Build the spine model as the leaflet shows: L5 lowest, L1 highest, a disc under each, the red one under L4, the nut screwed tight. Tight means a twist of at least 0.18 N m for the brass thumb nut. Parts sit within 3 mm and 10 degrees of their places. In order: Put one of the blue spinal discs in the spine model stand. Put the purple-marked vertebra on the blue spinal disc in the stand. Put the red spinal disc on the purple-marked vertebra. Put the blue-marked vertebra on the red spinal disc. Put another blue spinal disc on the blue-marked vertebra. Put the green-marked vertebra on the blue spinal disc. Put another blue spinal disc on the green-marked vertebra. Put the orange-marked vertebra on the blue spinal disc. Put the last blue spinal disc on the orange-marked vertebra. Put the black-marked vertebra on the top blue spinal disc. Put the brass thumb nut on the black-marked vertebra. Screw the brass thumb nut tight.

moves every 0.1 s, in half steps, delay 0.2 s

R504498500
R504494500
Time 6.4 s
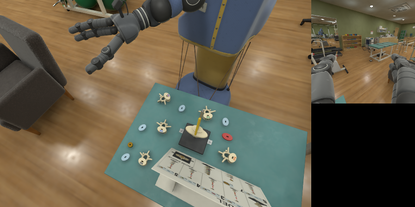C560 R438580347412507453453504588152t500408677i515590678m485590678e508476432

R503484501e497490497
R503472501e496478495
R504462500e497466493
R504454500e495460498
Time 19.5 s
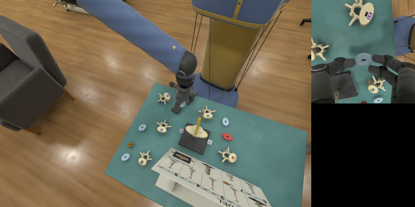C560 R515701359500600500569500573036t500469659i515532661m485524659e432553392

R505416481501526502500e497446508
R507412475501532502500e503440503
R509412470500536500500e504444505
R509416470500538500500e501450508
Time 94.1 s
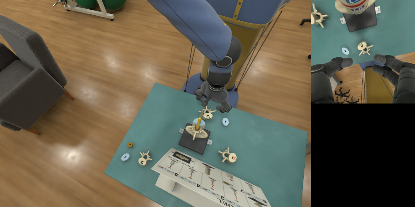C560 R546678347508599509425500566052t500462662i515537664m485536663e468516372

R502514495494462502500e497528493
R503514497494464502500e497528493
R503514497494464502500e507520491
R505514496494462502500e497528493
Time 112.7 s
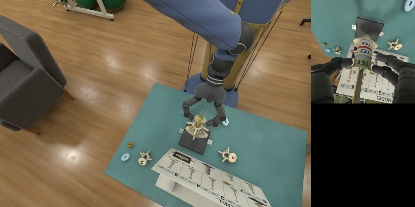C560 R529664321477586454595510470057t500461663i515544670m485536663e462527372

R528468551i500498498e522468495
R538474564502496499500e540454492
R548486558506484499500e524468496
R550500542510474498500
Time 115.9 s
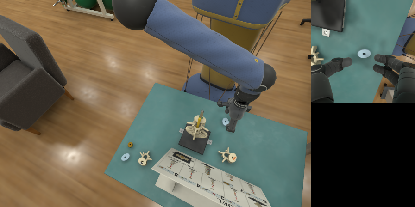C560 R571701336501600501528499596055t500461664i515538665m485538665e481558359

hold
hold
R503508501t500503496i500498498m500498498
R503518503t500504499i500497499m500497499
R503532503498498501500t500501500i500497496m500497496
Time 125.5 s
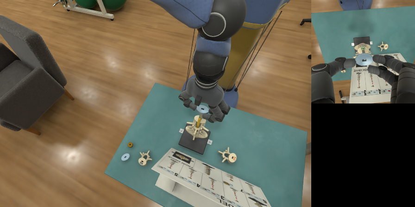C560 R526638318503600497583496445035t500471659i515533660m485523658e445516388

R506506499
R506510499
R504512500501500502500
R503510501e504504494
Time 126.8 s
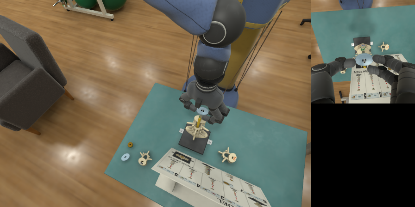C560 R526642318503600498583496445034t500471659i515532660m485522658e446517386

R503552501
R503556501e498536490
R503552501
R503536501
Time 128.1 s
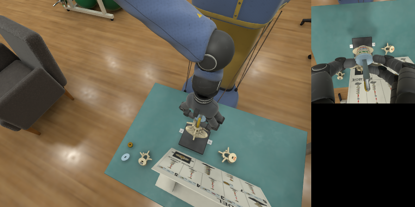C560 R526658318503600498583496445034t500471659i515533660m485522658e446528383

R503498501500502500500t500496500i500503502m500504500
R504488505t500495501i500504505m500505500
R508476509t500495501i500505507m500510502
R514466522t500497501i500501502m500509502
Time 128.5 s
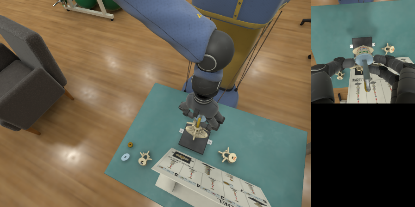C560 R526658318503600498583496445041t500467659i515536662m485525658e446528383

R519462535i500496496m500507502
R532468556500502500500e494480511
R545480566500506500500e500488504
R550502542502518499500e515512485
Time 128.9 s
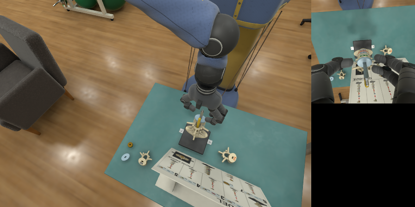C560 R529651324503600497583496445049t500464660i515536663m485534660e445525384

R549520503503530501500e526528469
R544534475503536501500e536540461
R537538460501536502500e536542463
R534536457500536500500e537544465
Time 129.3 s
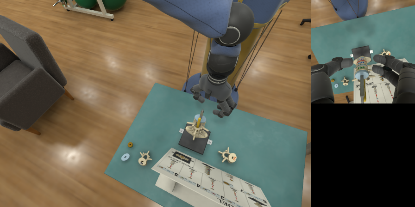C560 R539653330502600498573497432049t500464660i515535661m485535661e448525382

R532536458500538500500e536544467
R531534456500538500500
R533536455499536503500
R535536455499536503500
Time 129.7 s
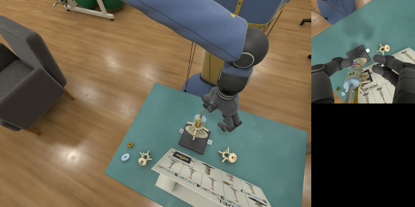C560 R545662321502600499552498414049t500464660i515535661m485535661e456534374

R536538457500536500500
R534536457500538500500
R531536456498538501500
R534536457498536501500e548540475
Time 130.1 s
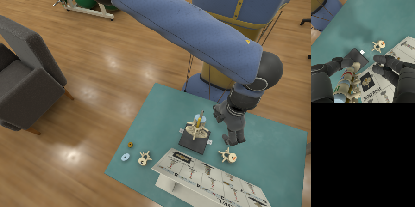C560 R552670311501600499526499404049t500464660i515535661m485535661e465544367

R533538455499536503500
R533538455498536501500
R533536455500536500500
R532542458500538500500
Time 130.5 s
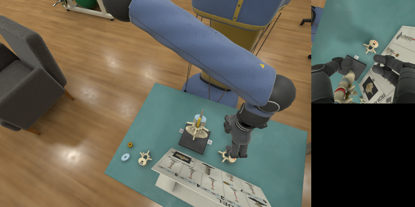C560 R559678302500600500499500400049t500464660i515535661m485535661e476553362

R530550459498536501500
R526560465498530501500e549552488
R522564471498524501500e544552492
R513552484498514501500e529542496
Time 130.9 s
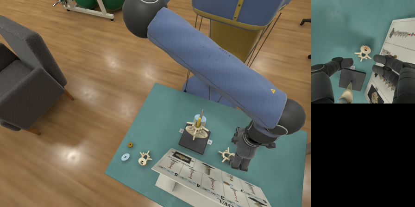C560 R566688292500600501472501404049t500464660i515535661m485535661e486564358

R506540498498506501500e514532498
R498516501
hold
hold
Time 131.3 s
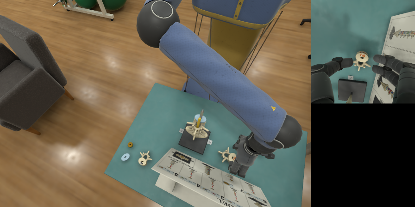C560 R568699289500600501463501407049t500464660i515535661m485535661e493572356

hold
hold
hold
hold
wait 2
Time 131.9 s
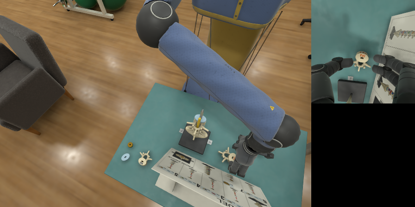C560 R568699289500600500463500407049t500464660i515535661m485535661e493572356

R500508504
R501520506
R503532507500498500500
R505538507e503542507
R503542507e502560510
R500540504e502552510
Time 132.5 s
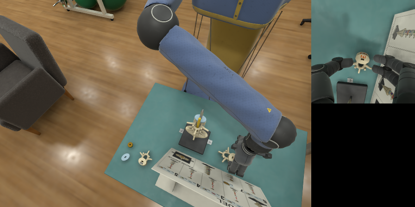C560 R568703290500600500464500407049t500464660i515535661m485535661e494575357

R501530502
R503518501
hold
R501500502
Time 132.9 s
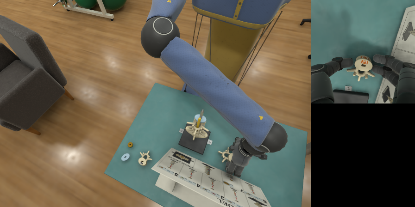C560 R568711290500600501464501407049t500464660i515535661m485535661e494585358

hold
hold
Rt500504499i500496499m500496500
R501498502t500512499i500489499m500488500
Ri500489499m500489499
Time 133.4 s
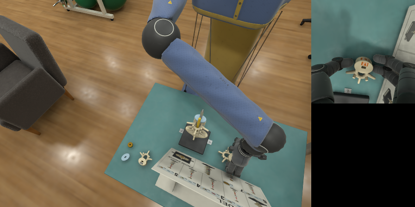C560 R568713290500600500464500407049t500464660i515535661m485535661e495585358

Rt500501499i500494499m500499499
Rt500500498i500500499m500497498
Rt500504497i500499498m500494497
Rt500508497i500496498m500491497
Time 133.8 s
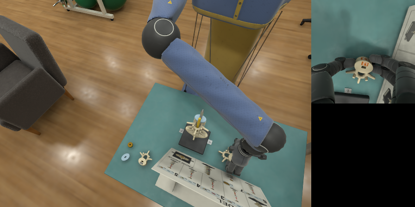C560 R568713290500600500464500407036t500469660i515525660m485531661e494585358

Rt500510497i500494498m500490497
Rt500509497
Rm500488496
R501490502i500497499
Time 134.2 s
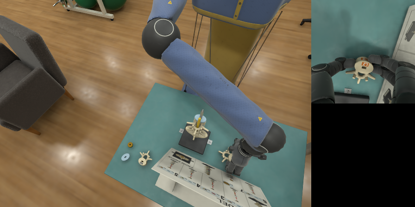C560 R568713290500600500464500407032t500471658i515522658m485530661e495585358

R501478502
R500458500
R500444500t500505498i500499500m500490497
R501448502
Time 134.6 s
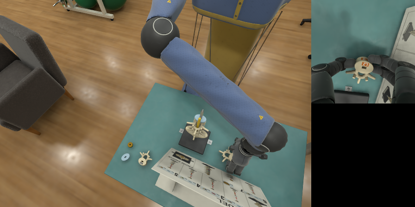C560 R568710290500600500464500407032t500471658i515521658m485530661e494584358

R503460501500500500500
R503478501t500506498e501486497
Re502492499
R501498502
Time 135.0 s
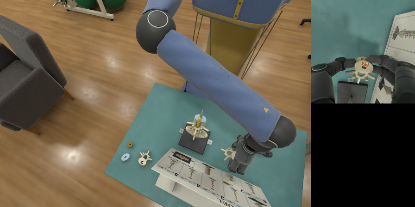C560 R568700290500600500464500407033t500471659i515522658m485530661e491579358

hold
R501496502
R501484502
R499468503500496500500
R492442506500486500500
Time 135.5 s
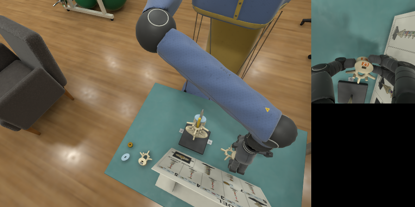C560 R568700290500600500464500407033t500471659i515522658m485530661e491578358

R487422510500476500500
R482414514500470500500e469432504
R478418516500464500500t500507497i500497498m500489496e475410502
R478422516500462500500t500508497m500488496
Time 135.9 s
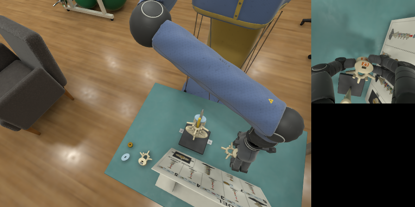C560 R567689291500600500473500404033t500471659i515522659m485530661e487571358

R478426516501462502500e479414507
R478424516503462501500e482416510
R480424515502460499500
R479430518502462499500e478434516
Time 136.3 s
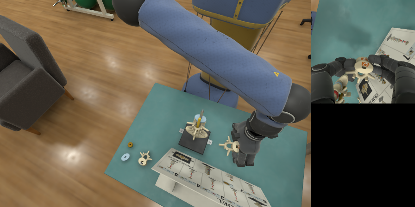C560 R562673295499600499500499400032t500471659i515521658m485530661e482552359

R476424515500462500500e488404518
R479428518500462500500e492404521
R477428518500462500500
R475430517502462499500
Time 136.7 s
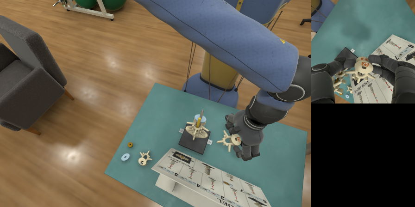C560 R557658298500600498529498404032t500471659i515521658m485530661e478533363

R473432518502462499500
R473436518500462500500
R474438520501462502500
R471442523501462502500e480446530
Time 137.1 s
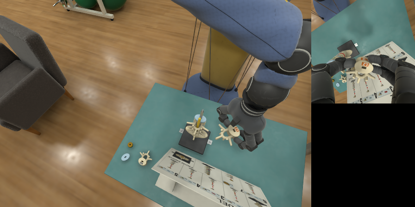C560 R551643301500600498555498417032t500471659i515521658m485530661e472518369

R469446524500462500500e475448534
R463454526502462499500e468454537
R458462529502462499500
R449474534500462500500
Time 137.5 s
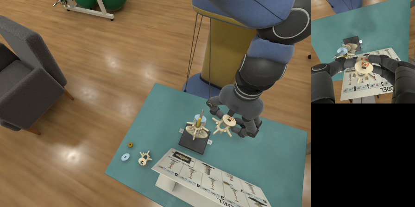C560 R545631306500600497577498436032t500471659i515521658m485530661e467506376

R445488539500462500500
R447498538500464500500e446506536
R451508534500468500500
R469518524502478499500
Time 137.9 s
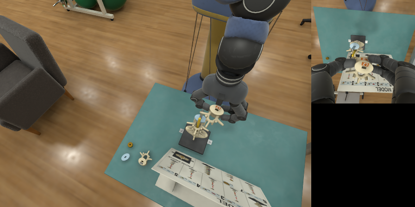C560 R534626313501600497592498460032t500471659i515521658m485530661e458500385

R485520511503490501500
R499514503t500507498i500498499m500489496
Rt500505498i500499499m500491496
R503498503
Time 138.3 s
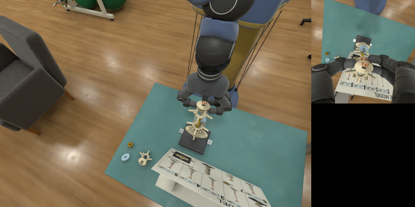C560 R526629318502600498597497477032t500471659i515521658m485530661e450502390

hold
Rm500491497
hold
R506498498
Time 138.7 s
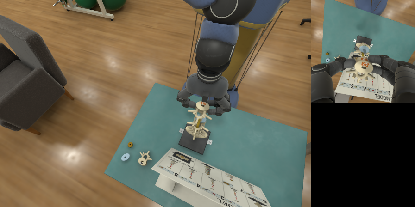C560 R526630318502600498597498477033t500471659i515521658m485530661e450502389

hold
hold
hold
R507506506498498501500
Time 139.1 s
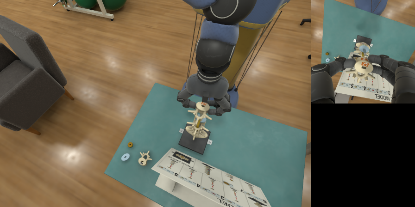C560 R526630318502600498597498476033t500471659i515521658m485530661e451502389

R511514511
R513518514499500503500
R510518513499500503500
R508518508
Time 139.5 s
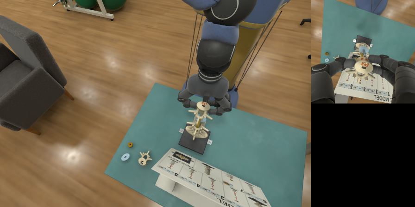C560 R527632319501600498597498477033t500471659i515521658m485530661e450503389

R504514505
R503510501
R503508501
R503504501
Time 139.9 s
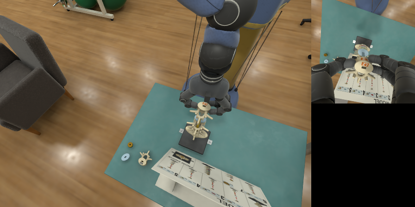C560 R528636321500600497597499477033t500471659i515521658m485530661e451506387

hold
hold
R503502501
R503508501
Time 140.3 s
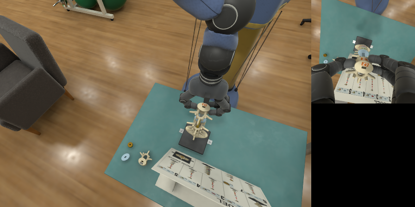C560 R528637321500600497597499477033t500471659i515521658m485530661e450507387

R503512501
R503510501e502508495
R504508500e503502497
R504504500e501504497
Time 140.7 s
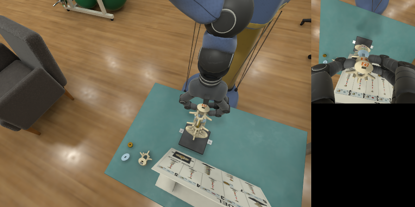C560 R527639321500600497597499477033t500471659i515521658m485530661e450508387

R504502500
R503500501
hold
hold
